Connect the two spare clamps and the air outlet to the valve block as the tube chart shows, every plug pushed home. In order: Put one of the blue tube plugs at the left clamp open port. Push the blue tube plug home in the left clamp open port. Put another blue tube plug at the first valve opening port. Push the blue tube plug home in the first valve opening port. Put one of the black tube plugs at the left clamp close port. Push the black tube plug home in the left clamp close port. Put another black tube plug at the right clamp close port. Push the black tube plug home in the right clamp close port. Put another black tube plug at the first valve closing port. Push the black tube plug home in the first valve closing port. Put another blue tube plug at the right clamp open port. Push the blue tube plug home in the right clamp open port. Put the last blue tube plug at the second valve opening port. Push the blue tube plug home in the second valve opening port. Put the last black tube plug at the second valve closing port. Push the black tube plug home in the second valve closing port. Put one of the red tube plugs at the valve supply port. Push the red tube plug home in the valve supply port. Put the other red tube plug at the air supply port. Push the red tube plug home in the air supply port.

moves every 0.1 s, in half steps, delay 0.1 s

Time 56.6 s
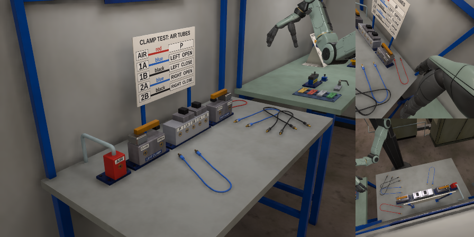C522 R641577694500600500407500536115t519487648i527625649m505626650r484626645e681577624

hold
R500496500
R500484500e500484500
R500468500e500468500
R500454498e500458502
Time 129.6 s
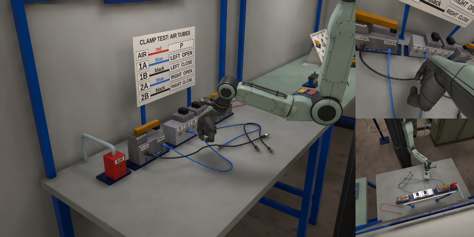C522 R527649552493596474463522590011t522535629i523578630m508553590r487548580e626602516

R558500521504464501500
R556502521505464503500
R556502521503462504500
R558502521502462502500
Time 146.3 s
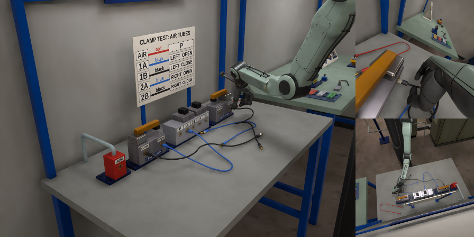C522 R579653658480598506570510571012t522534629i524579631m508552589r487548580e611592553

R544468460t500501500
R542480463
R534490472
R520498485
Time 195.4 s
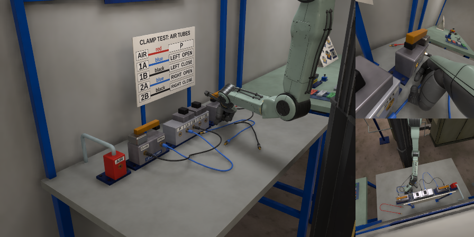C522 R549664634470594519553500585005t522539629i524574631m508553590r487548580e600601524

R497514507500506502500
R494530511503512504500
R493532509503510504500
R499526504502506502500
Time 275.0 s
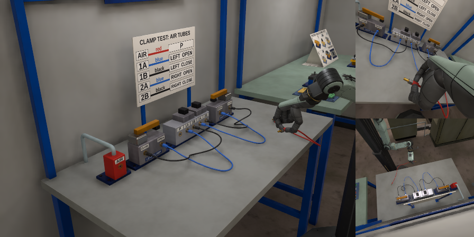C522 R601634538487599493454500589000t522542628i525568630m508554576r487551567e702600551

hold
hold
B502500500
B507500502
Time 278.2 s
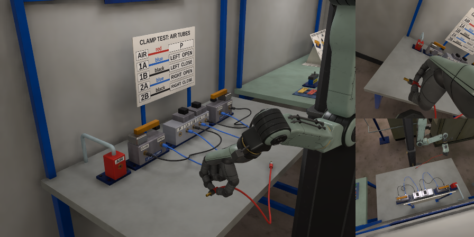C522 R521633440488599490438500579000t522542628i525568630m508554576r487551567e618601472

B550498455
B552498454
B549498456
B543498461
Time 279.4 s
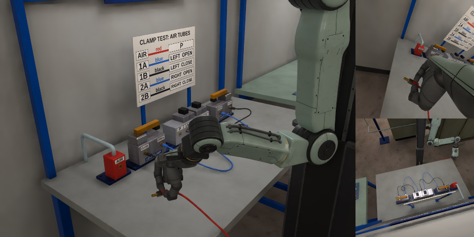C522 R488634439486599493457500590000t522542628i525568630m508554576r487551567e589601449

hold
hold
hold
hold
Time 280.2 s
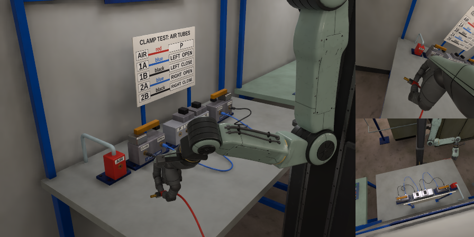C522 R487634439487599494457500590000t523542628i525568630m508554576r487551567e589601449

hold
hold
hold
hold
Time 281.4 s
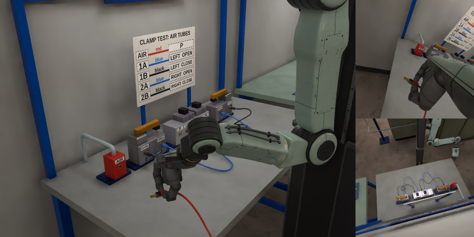C522 R487634439486599494457500590000t523542628i525568630m508554576r487551567e589601449

hold
hold
hold
hold
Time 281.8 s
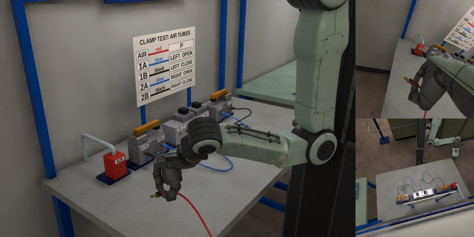C522 R487634439486599494457500590000t523542628i525568630m508554576r487551567e589601449

hold
hold
hold
hold
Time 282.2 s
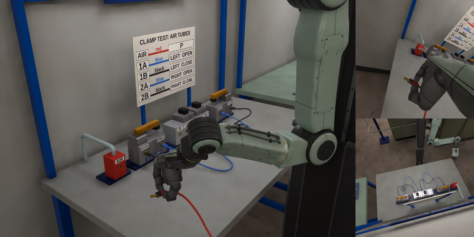C522 R487634439486599494457500590000t523542628i525568630m508554576r487551567e589601449

hold
hold
hold
hold
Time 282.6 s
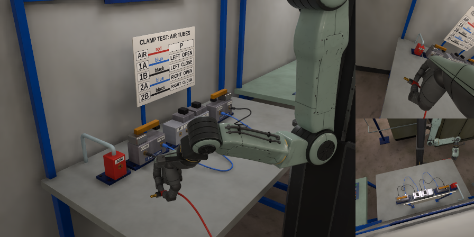C522 R487634439486599494457500590000t523542628i525568630m508554576r487551567e589601449

hold
hold
hold
hold
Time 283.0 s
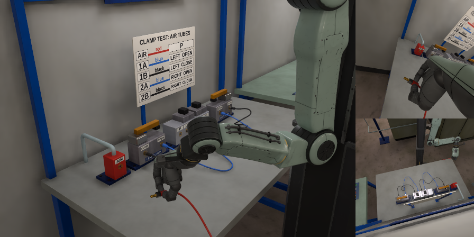C522 R487634439486599494457500590000t523542628i525568630m508554576r487551567e589601449

hold
hold
hold
hold
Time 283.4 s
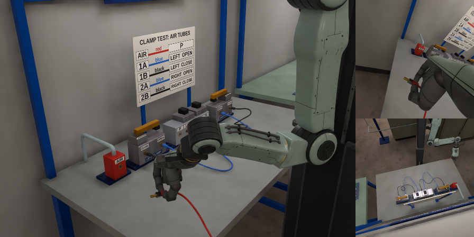C522 R487634439486599494457500590000t523542628i525568630m508554576r487551567e589601449

hold
hold
hold
hold
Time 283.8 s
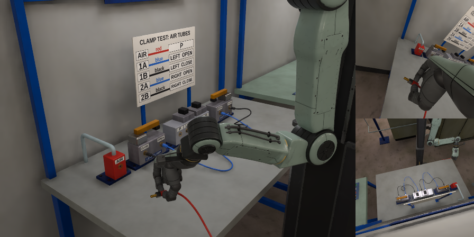C522 R487634439486599494457500590000t523542628i525568630m508554576r487551567e589601449

hold
hold
hold
hold
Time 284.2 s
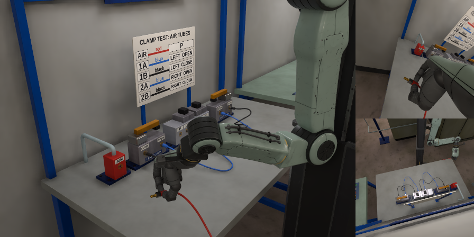C522 R487634439486599494457500590000t523542628i525568630m508554576r487551567e589601449

hold
hold
hold
hold
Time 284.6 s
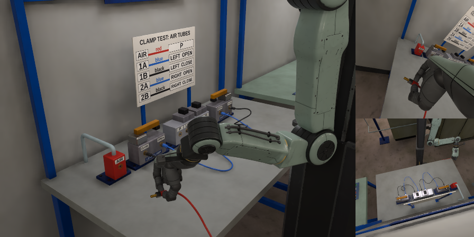C522 R487634439486599494457500590000t523542628i525568630m508554576r487551567e589601449

hold
hold
hold
hold
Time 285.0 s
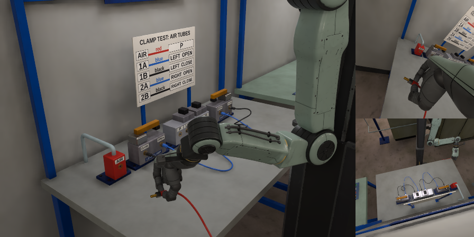C522 R487634439486599494457500590000t523542628i525568630m508554576r487551567e589601449

hold
hold
hold
hold
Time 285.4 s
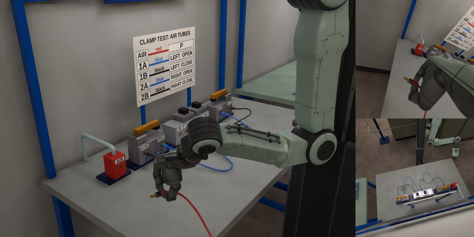C522 R487634439486599494457500590000t523542628i525568630m508554576r487551567e589601449

hold
hold
hold
hold
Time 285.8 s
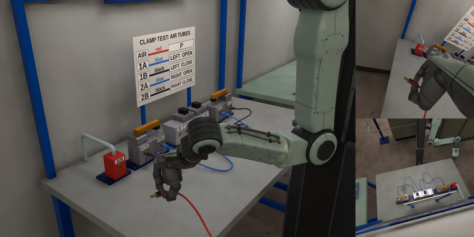C522 R487634439486599494457500590000t523542628i525568630m508554576r487551567e589601449

hold
hold
hold
hold
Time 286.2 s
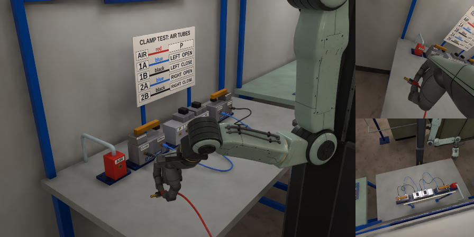C522 R487634439486599494457500590000t523542628i525568630m508554576r487551567e589601449

hold
hold
hold
hold
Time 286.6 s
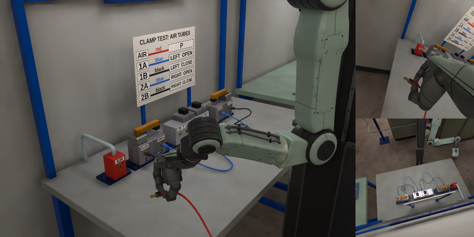C522 R487634439486599494457500590000t523542628i525568630m508554576r487551567e589601449

hold
hold
hold
hold
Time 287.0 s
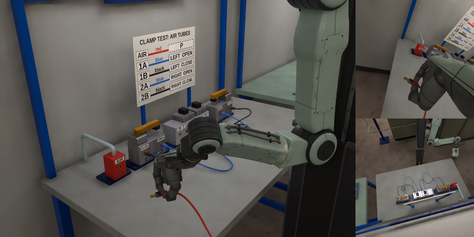C522 R487634439486599494457500590000t523542628i525568630m508554576r487551567e589601449

hold
hold
hold
hold
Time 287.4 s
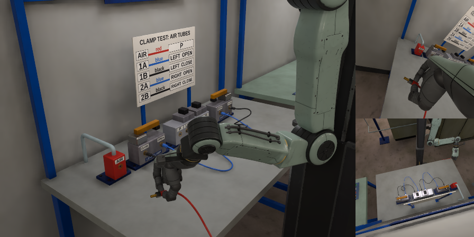C522 R487634439486599494457500590000t523542628i525568630m508554576r487551567e589601449

hold
hold
hold
hold
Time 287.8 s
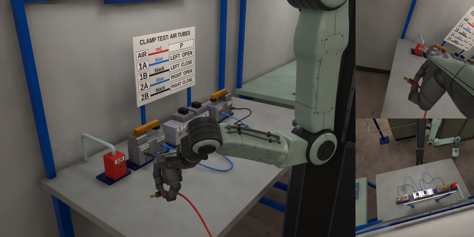C522 R487634439486599494457500590000t523542628i525568630m508554576r487551567e589601449

hold
hold
hold
hold
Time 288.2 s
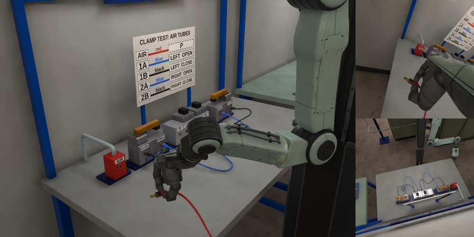C522 R487634439486599494457500590000t523542628i525568630m508554576r487551567e589601449

hold
hold
hold
hold
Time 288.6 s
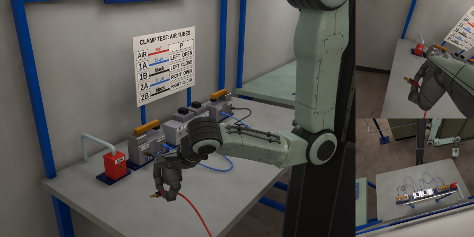C522 R487634439486599494457500590000t523542628i525568630m508554576r487551567e589601449

hold
hold
hold
hold
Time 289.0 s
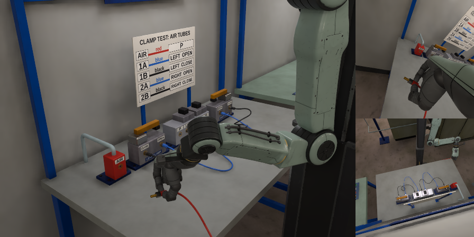C522 R487634439486599494457500590000t523542628i525568630m508554576r487551567e589601449

hold
hold
hold
hold
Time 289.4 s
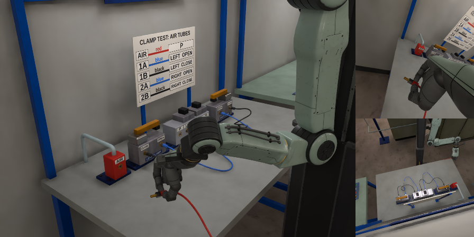C522 R487634439486599494457500590000t523542628i525568630m508554576r487551567e589601449

hold
hold
hold
hold
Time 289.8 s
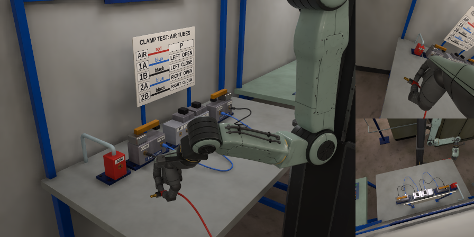C522 R487634439486599494457500590000t523542628i525568630m508554576r487551567e589601449

hold
hold
hold
hold
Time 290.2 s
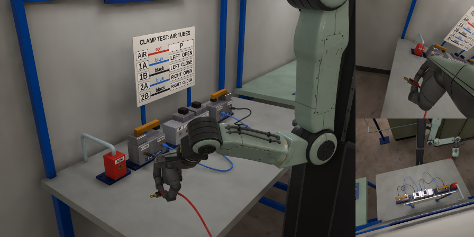C522 R487634439486599494457500590000t523542628i525568630m508554576r487551567e589601449

hold
hold
hold
hold
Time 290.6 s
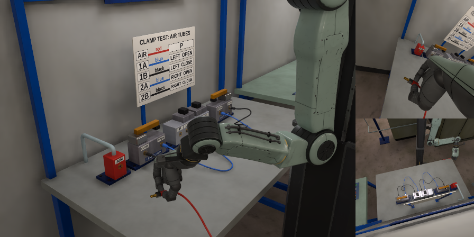C522 R487634439486599494457500590000t523542628i525568630m508554576r487551567e589601449

hold
hold
hold
hold
